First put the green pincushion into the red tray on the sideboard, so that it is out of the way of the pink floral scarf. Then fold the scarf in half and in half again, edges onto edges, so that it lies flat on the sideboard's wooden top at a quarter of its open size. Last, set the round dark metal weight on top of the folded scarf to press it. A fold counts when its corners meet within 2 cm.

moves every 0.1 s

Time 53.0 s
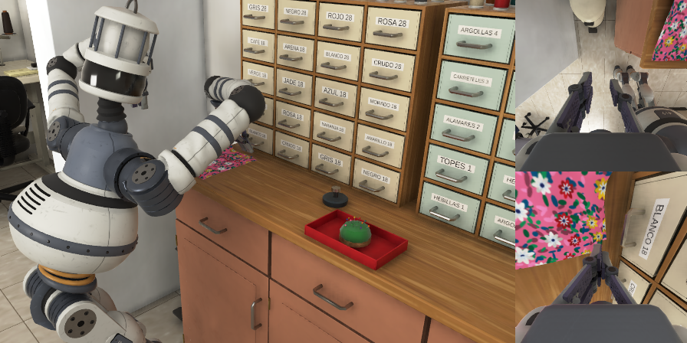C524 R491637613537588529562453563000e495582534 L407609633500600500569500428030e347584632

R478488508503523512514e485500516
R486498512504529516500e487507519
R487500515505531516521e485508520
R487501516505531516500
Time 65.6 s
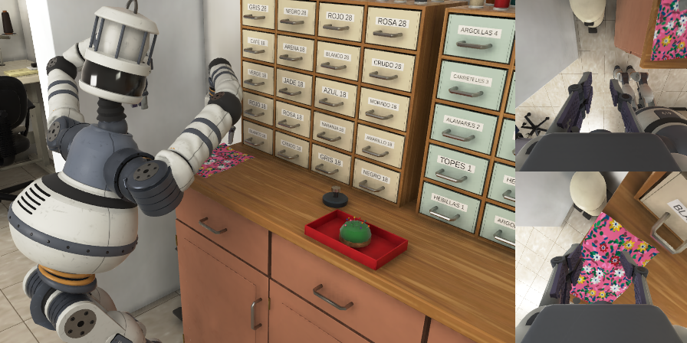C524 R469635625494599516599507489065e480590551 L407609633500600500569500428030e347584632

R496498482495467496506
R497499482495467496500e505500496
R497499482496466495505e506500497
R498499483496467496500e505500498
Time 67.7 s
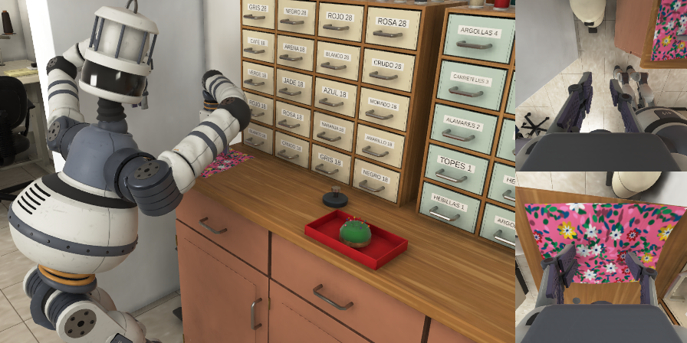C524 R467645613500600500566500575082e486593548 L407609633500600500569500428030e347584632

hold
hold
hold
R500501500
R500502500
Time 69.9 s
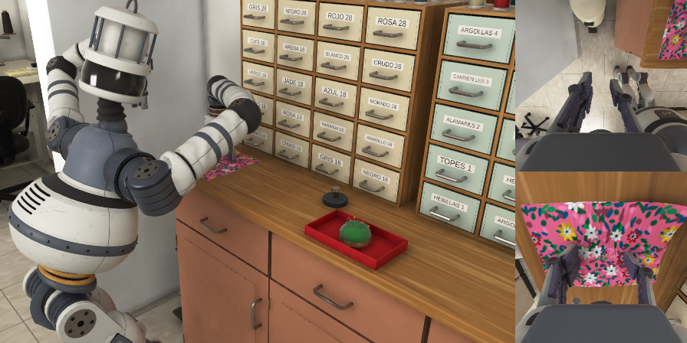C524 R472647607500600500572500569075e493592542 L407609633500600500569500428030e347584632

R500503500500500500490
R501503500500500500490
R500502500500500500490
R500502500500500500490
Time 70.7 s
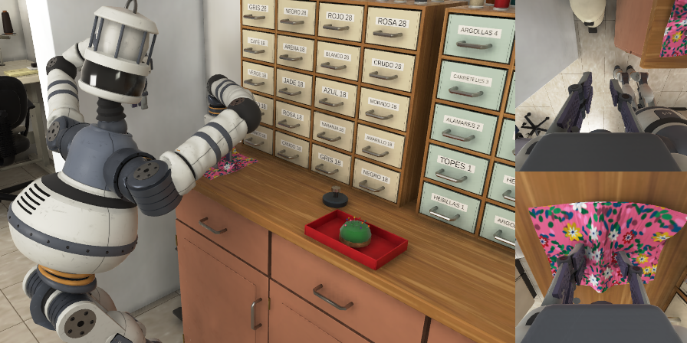C524 R472647606500600500572500569054e493592542 L407609633500600500569500428030e347584632

hold
hold
R501504501500500500493
R501504501500500500490
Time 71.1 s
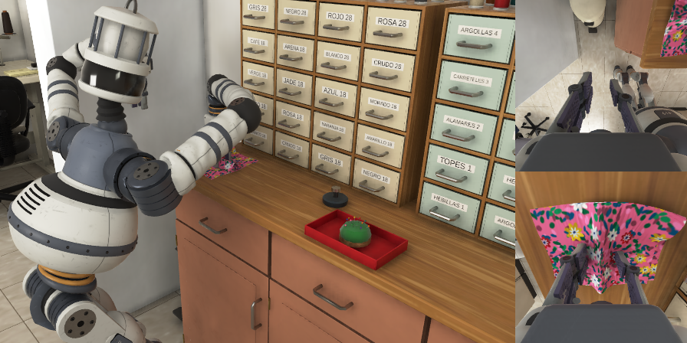C524 R472646607500600500572500569045e493592542 L407609633500600500569500428030e347584632

R501505500500500500505
R500505500500500499509
hold
hold
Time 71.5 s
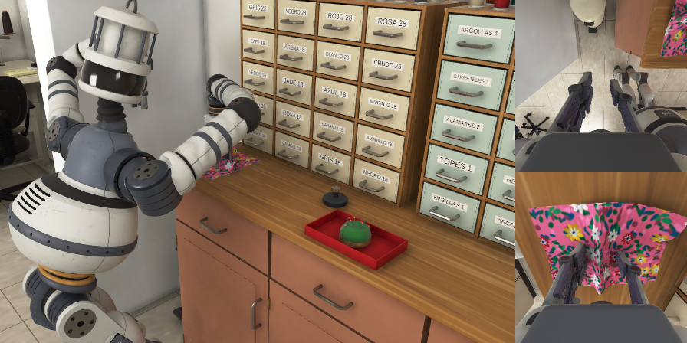C524 R472647607500600500573500569053e493592542 L407609633500600500569500428030e347584632

hold
hold
hold
R500504500500499500509
hold
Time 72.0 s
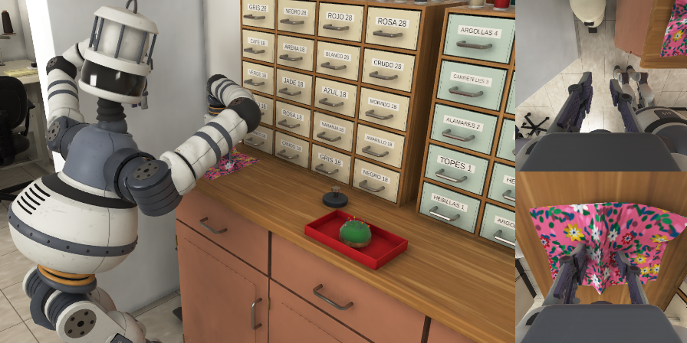C524 R472646607500600500572500569049e493592542 L407609633500600500569500428030e347584632

R500505500500500500517
hold
R500503500500500500509
R500504500
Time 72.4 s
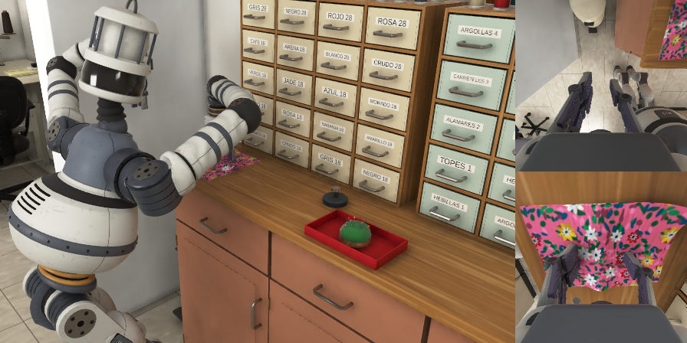C524 R472647607500600500572500569076e493592542 L407609633500600500569500428030e347584632

R500503500500500500509
R500504500
R501503500
hold
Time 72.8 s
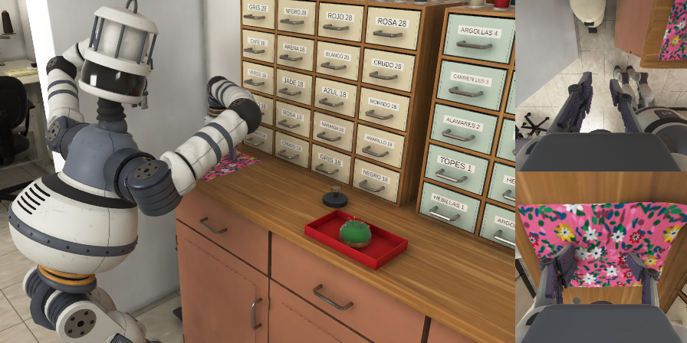C524 R472648606500600500572500569085e493592542 L407609633500600500569500428030e347584632

hold
R500503500
R500504500499500500500
R500504500499500501500
hold
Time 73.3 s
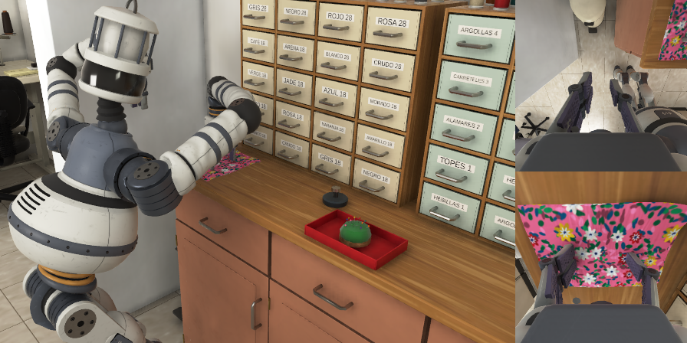C524 R472648607499600500572501569085e493592543 L407609633500600500569500428030e347584632

R500504500499500501497
R500504500499500500508
hold
hold
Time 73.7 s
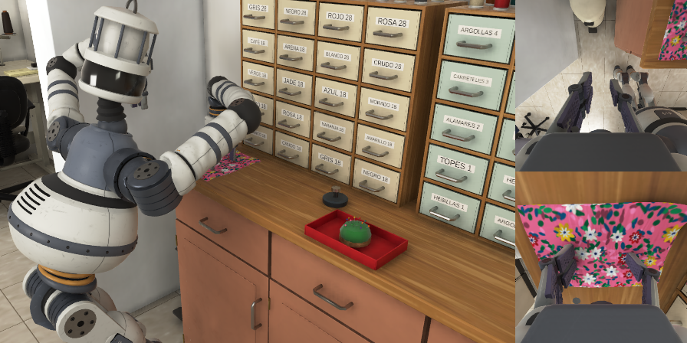C524 R472648607499600500572501569085e493592543 L407609633500600500569500428030e347584632

hold
hold
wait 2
R500504499499500501491
R500503499
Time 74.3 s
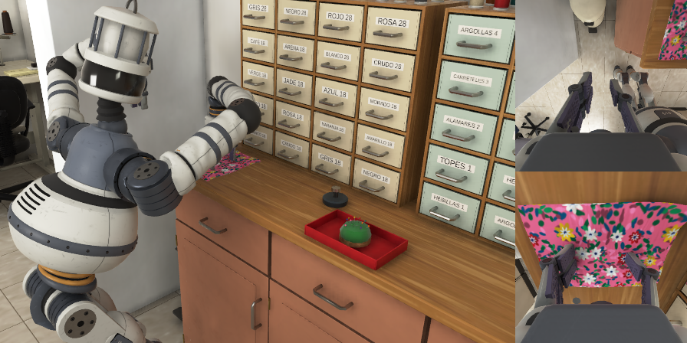C524 R472648607499600500572501569084e493592543 L407609633500600500569500428030e347584632

R500502499499500501490
R500503499499500500490
R500504500499500500490
hold
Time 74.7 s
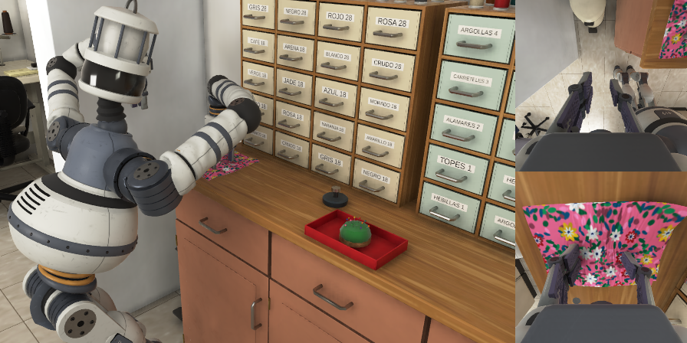C524 R472647607500600500572500569066e493592542 L407609633500600500569500428030e347584632

hold
R500504500
hold
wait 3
R499504499500500500494
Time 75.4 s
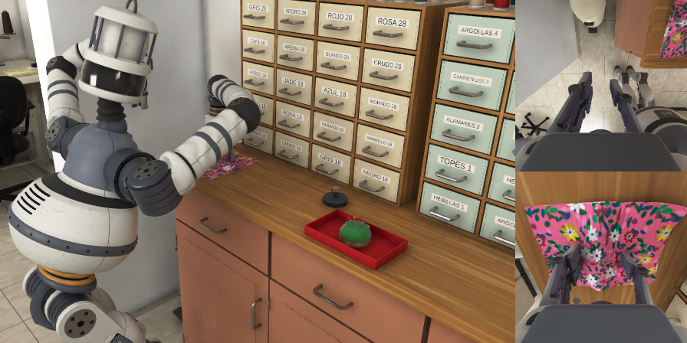C524 R472647607500600500572500569065e492592543 L407609633500600500569500428030e347584632

hold
hold
R500504500
hold
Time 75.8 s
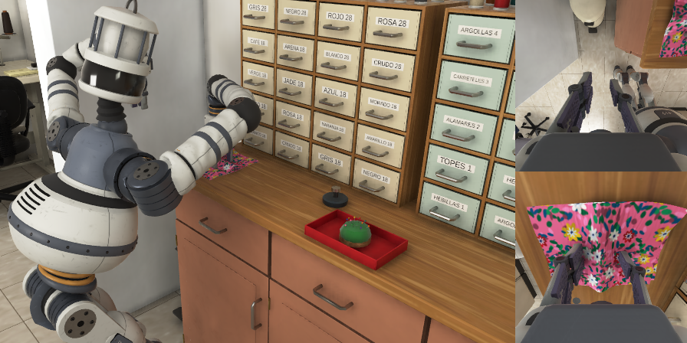C524 R472647607500600500572500569060e493592542 L407609633500600500569500428030e347584632

hold
R500504500499500500493
hold
R500504500500500500495
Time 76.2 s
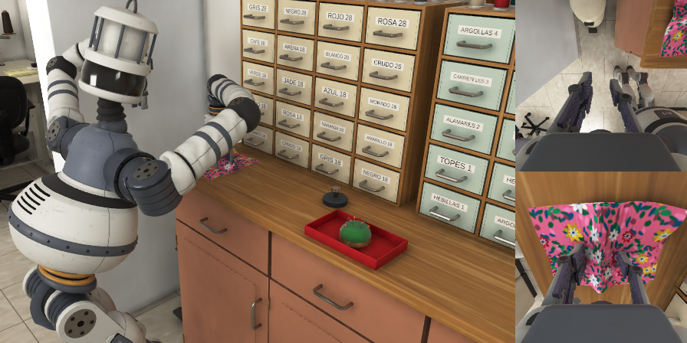C524 R472647607500600500573500569051e492591543 L407609633500600500569500428030e347584632

hold
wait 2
R500504500
hold
R500504500499499500494
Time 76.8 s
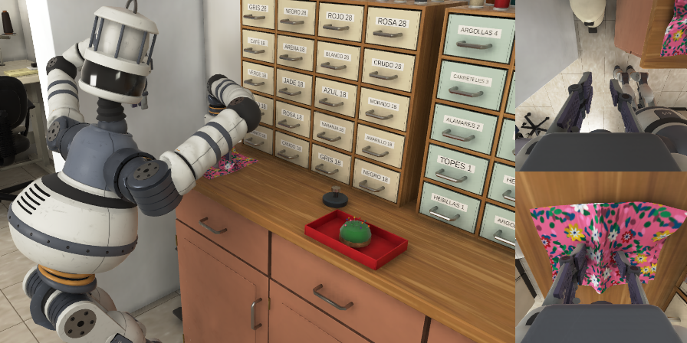C524 R472646607500600500572500569049e493591542 L407609633500600500569500428030e347584632

hold
R500504500499500501490
hold
hold
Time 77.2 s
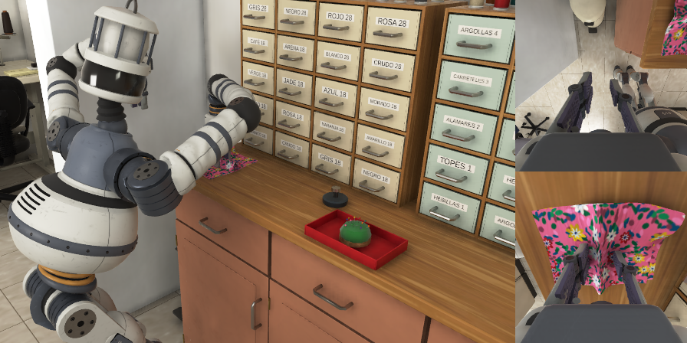C524 R472646607500600500572500569040e492591542 L407609633500600500569500428030e347584632

hold
hold
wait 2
R501504498
R507505492
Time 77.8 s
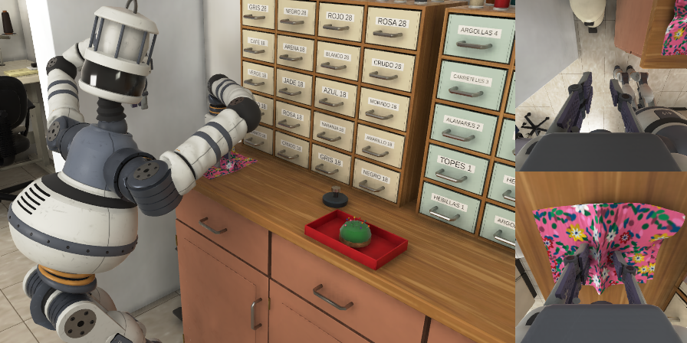C524 R472646607499600500572500569040e493591542 L407609633500600500569500428030e347584632

R513505485
R518505480
R518505481
R512505487499500500500
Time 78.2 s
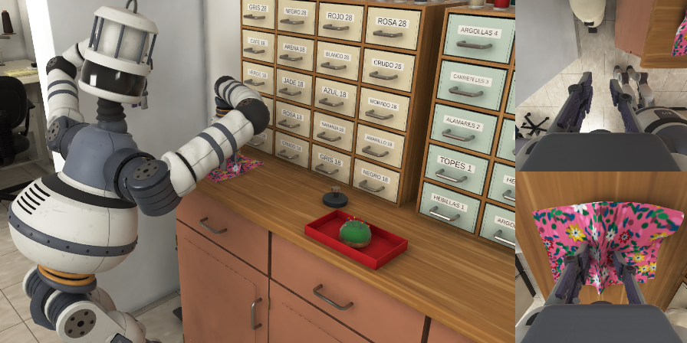C524 R478646600499600500572500569040e498590536 L407609633500600500569500428030e347584632

hold
hold
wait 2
R501505499499500500512
R501504499
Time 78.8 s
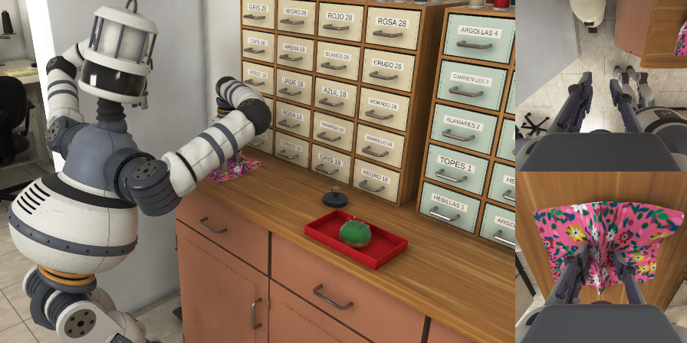C524 R479646600499600500572500569040e499590535 L407609633500600500569500428030e347584632

R501504499499500500523
hold
R500503499500500500520
R500503500
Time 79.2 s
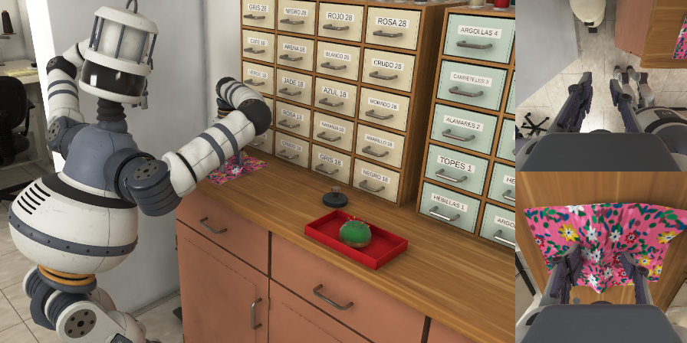C524 R479647599500600500572501569073e499590535 L407609633500600500569500428030e347584632

R500503500500500500512
R500503500
R500503500
hold
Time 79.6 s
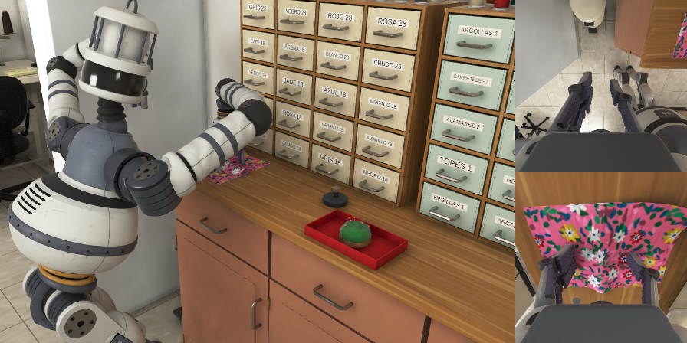C524 R479648599500600500572500569086e499591535 L407609633500600500569500428030e347584632

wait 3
R500503500
R500507500
R500509500
hold
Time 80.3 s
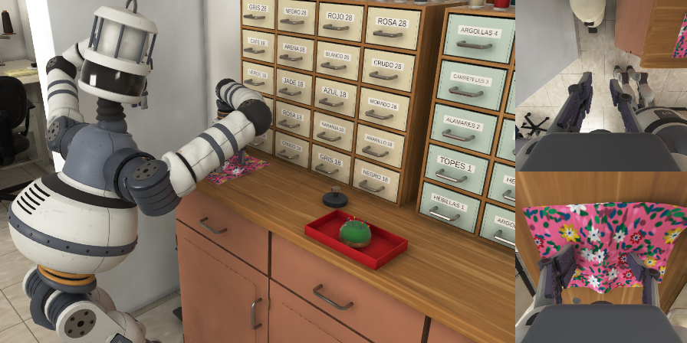C524 R479648599500600500572500569087e499591535 L407609633500600500569500428030e347584632

hold
hold
R500508500499500500490
R500507500
R500506500499500500490
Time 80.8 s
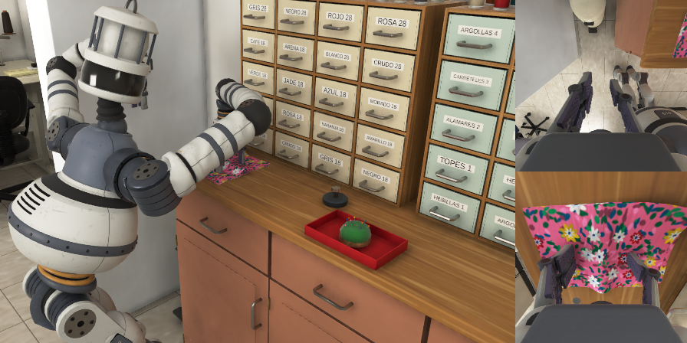C524 R479648599500600500572500569086e499591535 L407609633500600500569500428030e347584632

hold
hold
R500507500500500501500
R500507500500500501490
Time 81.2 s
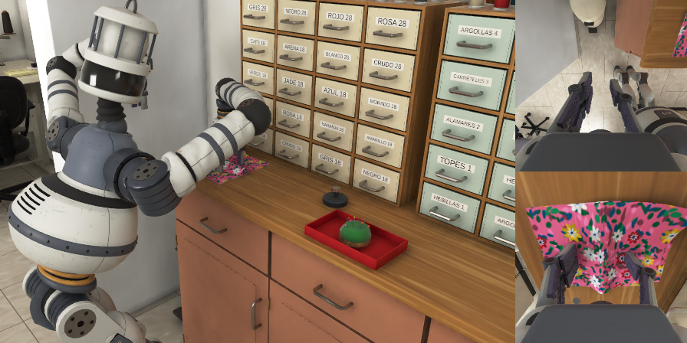C524 R479647599500600500572500569078e499590535 L406609633500600500569500428030e347584632

R500508500499500501490
R500509500499499500490
R500510499499499500490
R500510499499499501490
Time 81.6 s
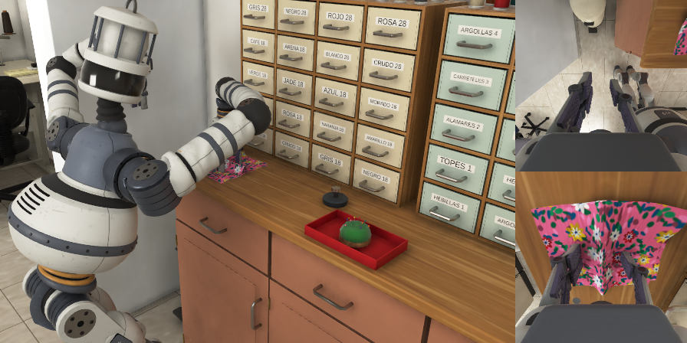C524 R479647599500600500572500569061e499590535 L406609633500600500569500428030e347584632

hold
hold
R501511500499500500500
R501511500499500500490
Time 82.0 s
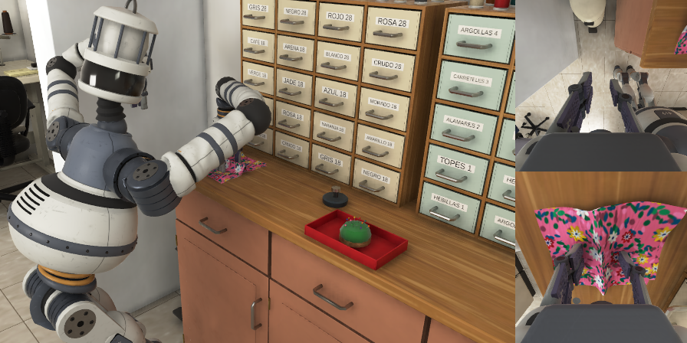C524 R479647599500600500572500569060e499590535 L406609633500600500569500428030e347584632

R501509500499500500490
R501508500500500500494
hold
R500508500
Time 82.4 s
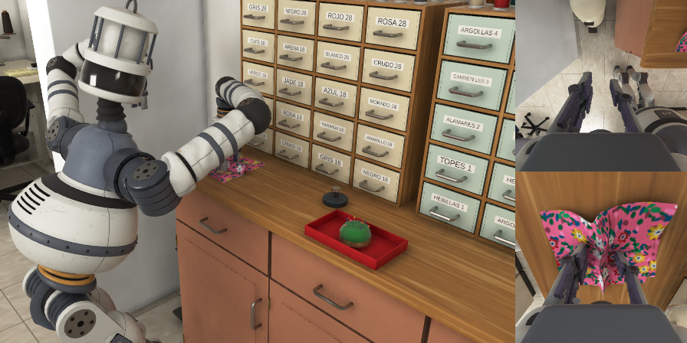C524 R479646599500600500572500569046e499590535 L406609633500600500569500428030e347584632

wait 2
R501502500
R501498500499500501497
R502496502
R503495503500500500500
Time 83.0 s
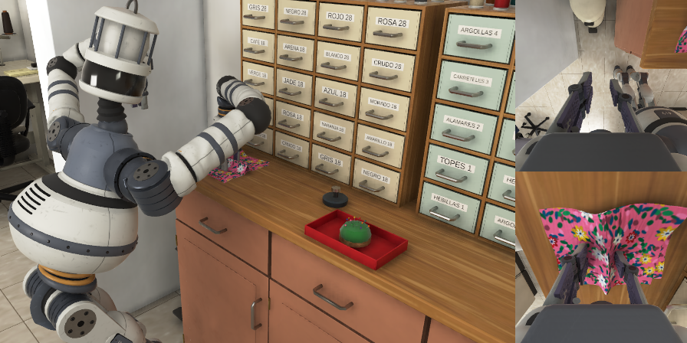C524 R479646600499600499572501569045e498590535 L407609633500600500569500428030e347584632

hold
hold
hold
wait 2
R500499500500500500460 L500500500
